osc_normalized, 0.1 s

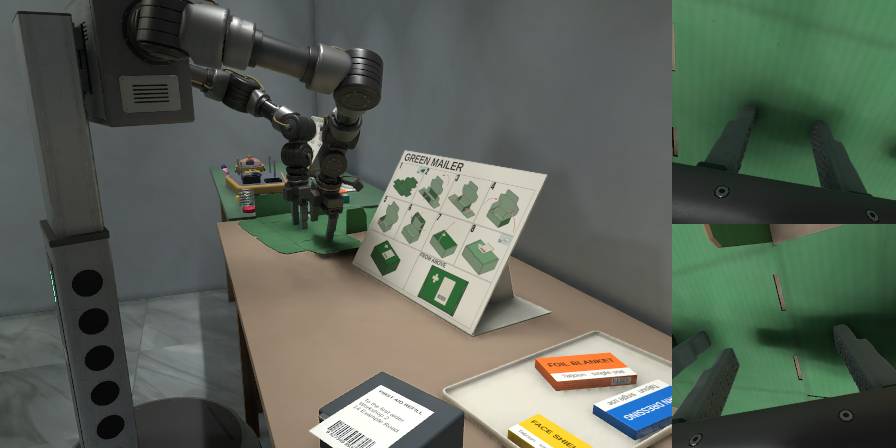R 489 -103 819, 3 34 -94, -9 -93 -34, 85. L 503 46 795, 0 0 -100, -10 -100 0, 50. Base. Camera -248 -1273 1200, 54 80 -26, 83 -56 -2

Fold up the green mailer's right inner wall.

[0.000, 0.000, 0.000, 0.000, 0.000, 0.000, -0.55, 0.000, 0.000, 0.000, 0.000, 0.000, 0.000, 0.08, 0.000, 0.000, 0.000]
